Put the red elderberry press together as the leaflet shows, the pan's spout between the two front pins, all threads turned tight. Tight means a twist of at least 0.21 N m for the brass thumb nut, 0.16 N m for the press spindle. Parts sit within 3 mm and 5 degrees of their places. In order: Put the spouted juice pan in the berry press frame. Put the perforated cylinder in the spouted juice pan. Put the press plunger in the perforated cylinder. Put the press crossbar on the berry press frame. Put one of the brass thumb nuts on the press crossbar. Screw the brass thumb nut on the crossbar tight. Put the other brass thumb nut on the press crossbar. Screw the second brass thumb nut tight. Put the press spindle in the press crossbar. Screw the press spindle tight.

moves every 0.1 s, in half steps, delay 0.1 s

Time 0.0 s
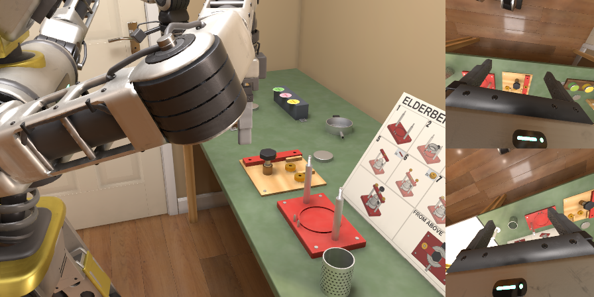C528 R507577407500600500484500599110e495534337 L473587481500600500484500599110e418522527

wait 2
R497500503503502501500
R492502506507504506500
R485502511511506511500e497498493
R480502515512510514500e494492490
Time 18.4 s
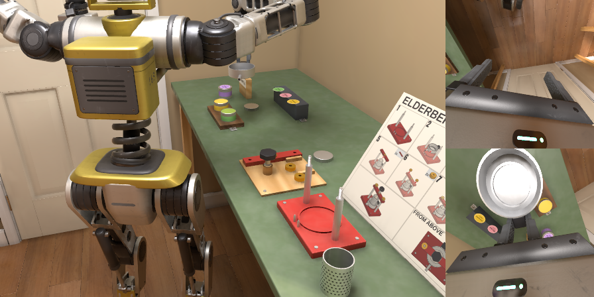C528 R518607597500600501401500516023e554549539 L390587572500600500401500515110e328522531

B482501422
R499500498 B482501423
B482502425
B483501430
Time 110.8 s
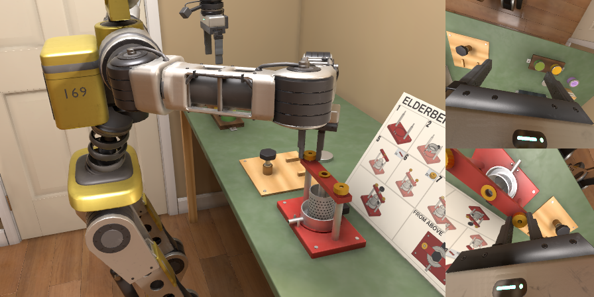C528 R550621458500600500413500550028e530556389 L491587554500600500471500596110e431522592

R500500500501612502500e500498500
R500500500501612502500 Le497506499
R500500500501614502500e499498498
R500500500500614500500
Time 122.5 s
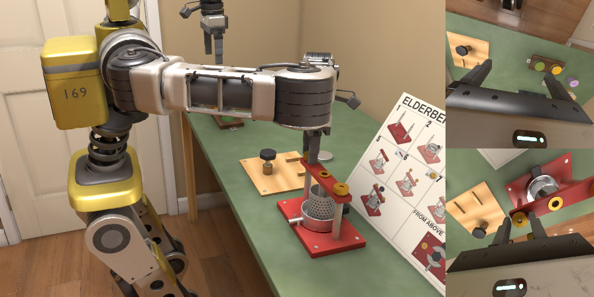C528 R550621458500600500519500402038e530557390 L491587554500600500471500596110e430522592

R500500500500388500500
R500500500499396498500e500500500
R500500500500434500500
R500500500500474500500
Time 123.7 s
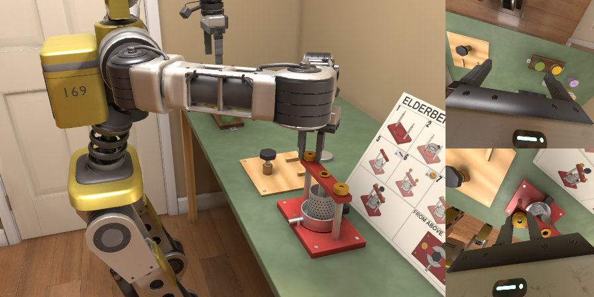C528 R550621458500600500587500450028e530558389 L491587554500600500471500596110e431521592

R500500500500608500500
R500500500500612500500e499498498
R500500500500612500500
R500500500500612500500e499498498
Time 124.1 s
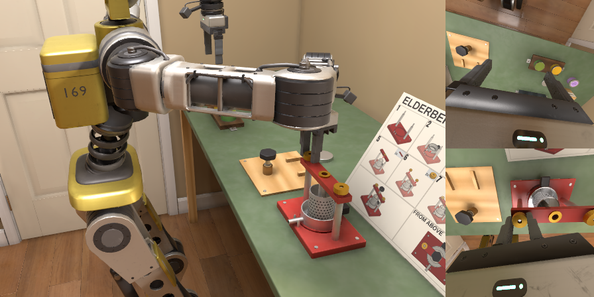C528 R550622458500600500536500407028e530557389 L491587554500600500471500596110e430522592

R500500500500612500500
R500500500500612500500e499498498
R500500500500612500500
R500500500500612500500e499498498
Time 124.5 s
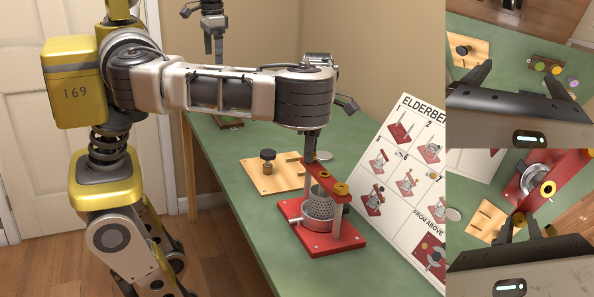C528 R550622458500600500457500410028e530557389 L491587554500600500471500596110e430522592

R500500500500612500500
R500500500501612502500e499498498
R500500500501612502500
R500500500500612500500
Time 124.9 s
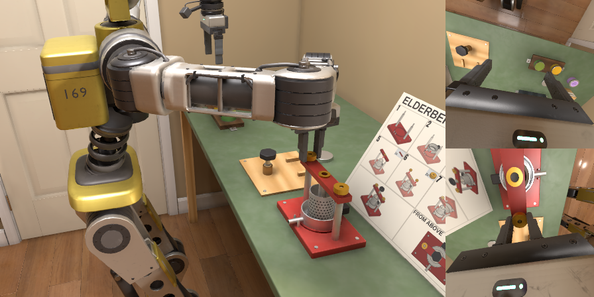C528 R550622458500600500405500470028e530557389 L491587554500600500471500596110e430522592

R500500500500614500500e499498498
R500500500500614500500
R500500500501612502500e499496498
R500500500501612502500
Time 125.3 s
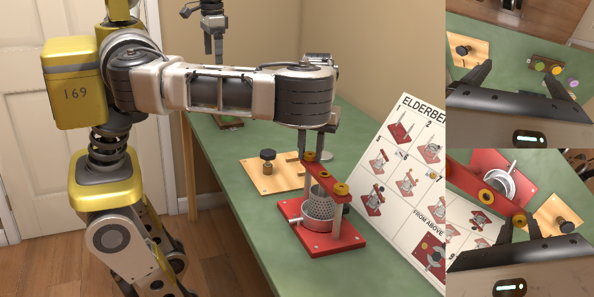C528 R550622458500600500413500550028e530557389 L491587554500600500471500596110e430522592

R500500500501612502500
R500500500501612502500e499500498
R500500500500612500500
R500500500500612500500e499498498
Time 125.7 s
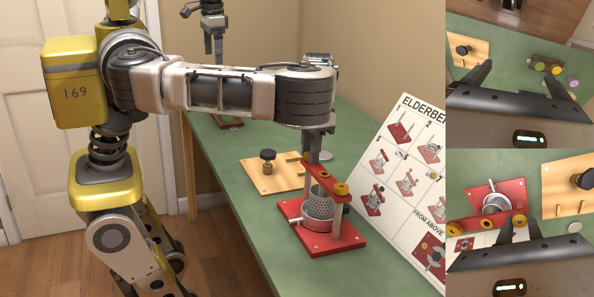C528 R550622458500600500478500597028e530557389 L491587554500600500471500596110e430522592

R500500500500612500500
R500500500500612500500e499498498
R500500500500612500500
R500500500500612500500e499496498
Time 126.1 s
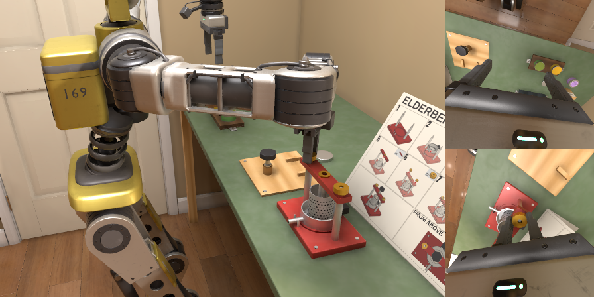C528 R550622458500600500556500583028e530557390 L491587554500600500471500596110e430522592

R500500500501612502500
R500500500501606502500
R500500500500568500500
R500500500500526500500
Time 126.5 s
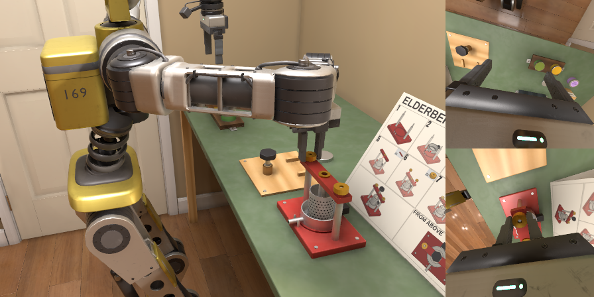C528 R550622458500600500599500517028e530557389 L491587554500600500471500596110e430522592

hold
hold
R500500500500500500510
hold
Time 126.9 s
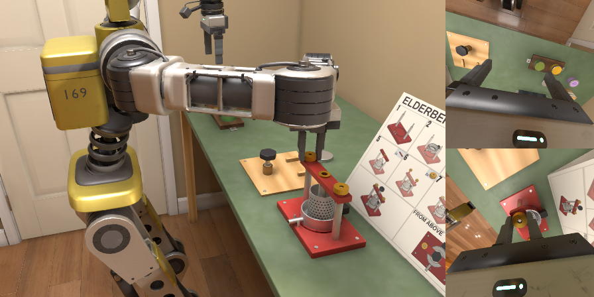C528 R550622458500600500600500506028e530557389 L491587554500600500471500596110e430522592

hold
hold
R500500500500492500500
R500500500500454500500e500496500
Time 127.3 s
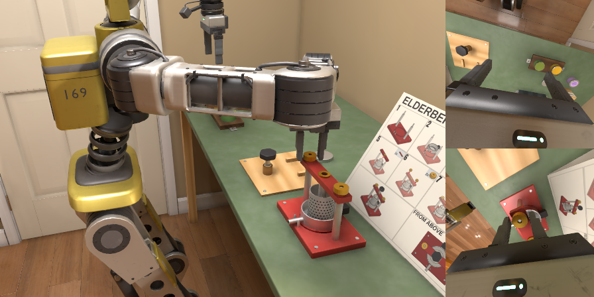C528 R550622458500600500600500505038e530557389 L491587554500600500471500596110e430522592

R500500500500414500500
R500500500500394500500
R500500500500390500500e499498498
R500500500500390500500
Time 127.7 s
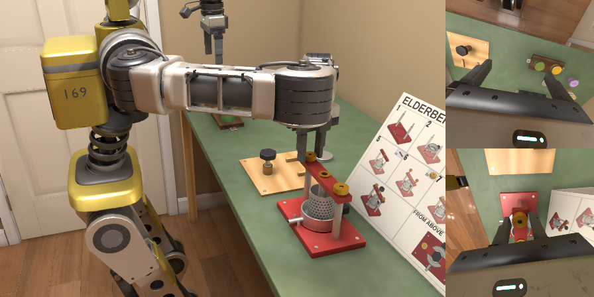C528 R550622458500600500584500555038e530557389 L491587554500600500471500596110e430522592

R500500500500390500500
R500500500500390500500e500498500
R500500500500390500500
R500500500500390500500
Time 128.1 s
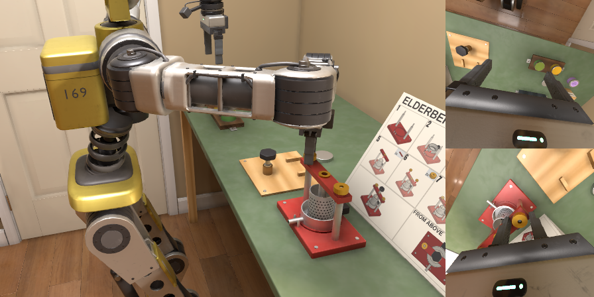C528 R550622458500600500509500600038e530556390 L491587554500600500471500596110e430522592

R500500500500390500500
R500500500500390500500e499496498
R500500500500390500500
R500500500500388500500
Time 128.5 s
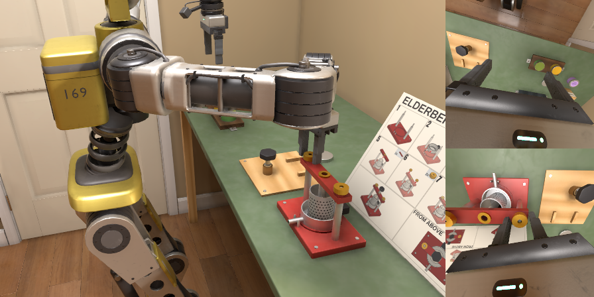C528 R550622458500600500434500575038e530557390 L491587554500600500471500596110e430522592

R500500500502388499500
R500500500502390499500e498498496
R500500500499390498500
R500500500499390498500
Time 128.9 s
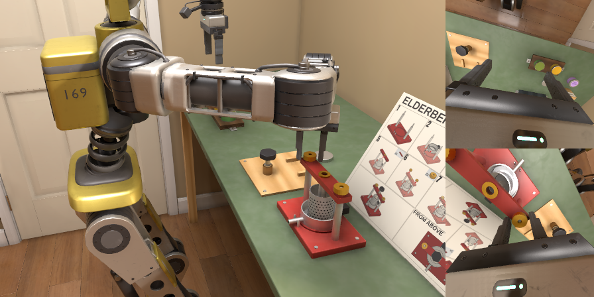C528 R550622458500600501401500513038e530557389 L491587554500600500471500596110e430522592

R500500500500390500500e500498500
R500500500500390500500
R500500500500390500500
R500500500500390500500
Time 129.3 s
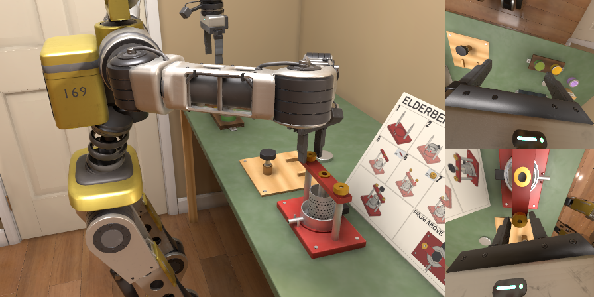C528 R550622458500600501422500438038e530557389 L491587554500600500471500596110e430522592

R500500500500390500500e499498498
R500500500500390500500
R500500500500390500500
R500500500502390499500e499500498
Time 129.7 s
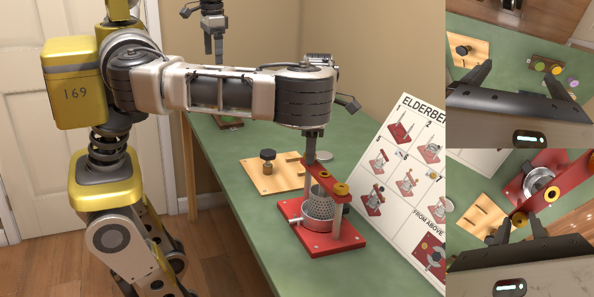C528 R550622458500600500491500400038e530557390 L491587554500600500471500596110e430522592

R500500500502390499500
R500500500499390498500
R500500500499396498500e500500500
R500500500500434500500
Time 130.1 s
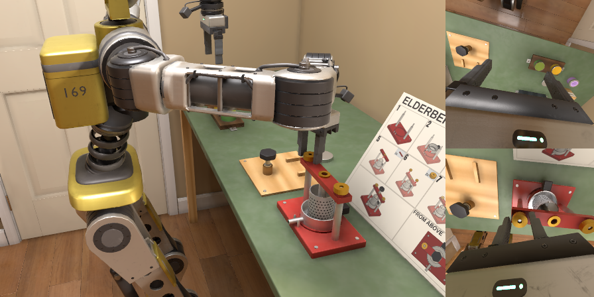C528 R550622458500600500573500432038e530557389 L491587554500600500471500596110e431522592

R500500500500476500500
R500500500500496500500
R500500500500500500462
hold
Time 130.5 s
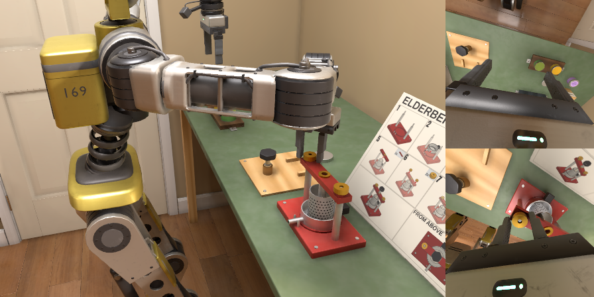C528 R550622458500600500585500448038e530557389 L491587554500600500471500596110e430522592

hold
hold
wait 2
R500500500500544500500
R500500500500588500500e499498498
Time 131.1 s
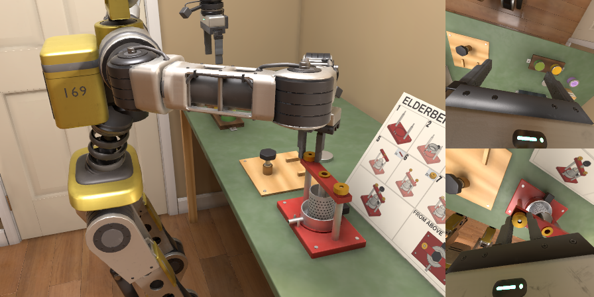C528 R550622458500600500585500447028e530557389 L491587554500600500471500596110e430522592

R500500500501606502500
R500500500501606502500
R500500500500606500500e499498498
R500500500500608500500
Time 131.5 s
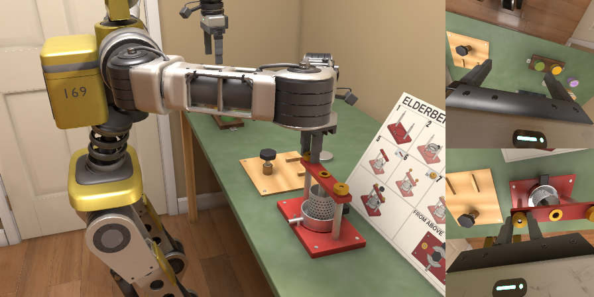C528 R550622458500600500531500405028e530558389 L491587554500600500471500596110e430522592

R500500500500608500500
R500500500500608500500e499498498
R500500500500608500500
R500500500500606500500
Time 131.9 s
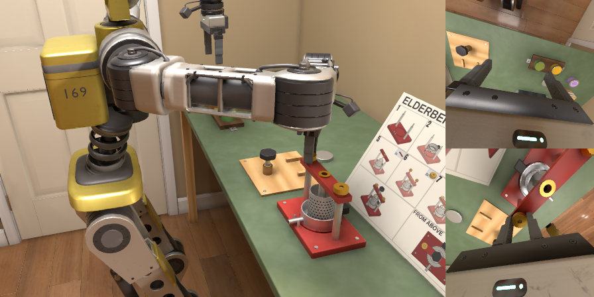C528 R550622458500600500446500416028e530557389 L491587554500600500471500596110e430522592

R500500500500606500500e499498498
R500500500500608500500
R500500500500608500500e499496498
R500500500500608500500
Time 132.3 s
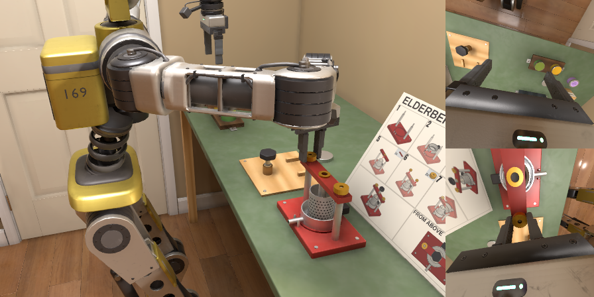C528 R550622458500600500405500469028e530557389 L491587554500600500471500596110e430522592

R500500500500608500500
R500500500501606502500e499498498
R500500500501606502500
R500500500500608500500
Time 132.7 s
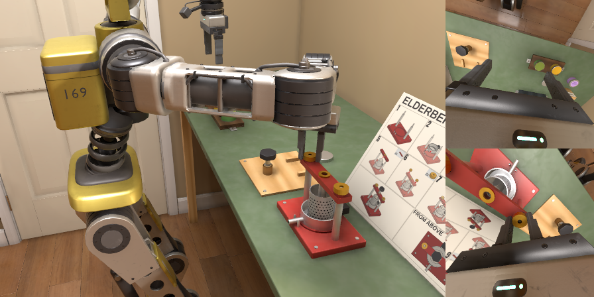C528 R550622458500600500411500546028e530557389 L491587554500600500471500596110e430522592

R500500500500608500500e499498498
R500500500500608500500
R500500500500608500500
R500500500501606502500e499498498
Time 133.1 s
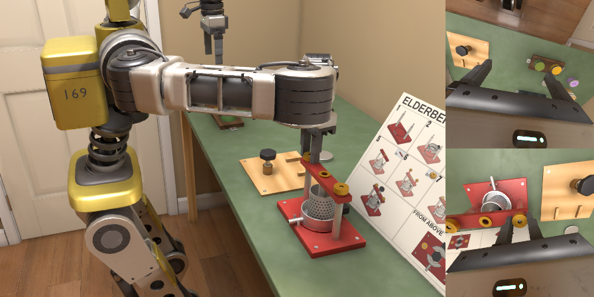C528 R550622458500600500470500595028e530557389 L491587554500600500471500596110e430522592

R500500500501596502500
R500500500500586500500
R500500500500582500500
R500500500500580500500e499498498
